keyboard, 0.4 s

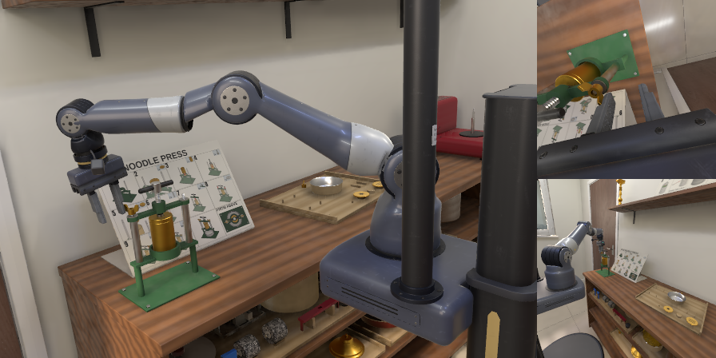R -379 375 1046, 12 99 10, -72 16 -68, 37. Base. Camera 597, -2 29 96, 100 7 0

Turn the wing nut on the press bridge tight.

> d22 w14
